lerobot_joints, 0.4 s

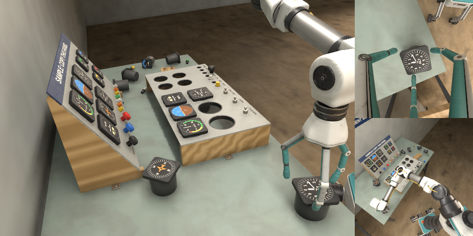R joints 50 63 -75 103 68 -75 -24, 504 -385 875, 0 0 -100, 42 91 0, 106, tips 0 -60 200, 52 30 200, -52 30 200. Torso joints 510. Base. Camera 1049 -498 1392, -79 -31 -53, -32 94 -8
{"j1.pos": 50.4, "j2.pos": 62.8, "j3.pos": -74.6, "j4.pos": 103.1, "j5.pos": 67.9, "j6.pos": -74.6, "j7.pos": -24.1, "grip.pos": 61, "thumb_x.pos": 0.0, "thumb_y.pos": -59.5, "thumb_z.pos": 199.9, "index_x.pos": 51.8, "index_y.pos": 29.6, "index_z.pos": 199.8, "middle_x.pos": -51.8, "middle_y.pos": 29.6, "middle_z.pos": 199.9, "t1.pos": 509.8, "forward.pos": 0.0, "left.pos": 0.0, "turn_left.pos": 0.0}

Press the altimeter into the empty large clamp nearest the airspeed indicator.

{"j1.pos": 50.1, "j2.pos": 62.6, "j3.pos": -74.7, "j4.pos": 102.8, "j5.pos": 67.6, "j6.pos": -74.2, "j7.pos": -24.2, "grip.pos": 45, "thumb_x.pos": 0.0, "thumb_y.pos": -43.9, "thumb_z.pos": 199.9, "index_x.pos": 43.2, "index_y.pos": 24.8, "index_z.pos": 199.4, "middle_x.pos": -44.3, "middle_y.pos": 25.1, "middle_z.pos": 199.8, "t1.pos": 509.8, "forward.pos": 0.0, "left.pos": -0.1, "turn_left.pos": 0.0}
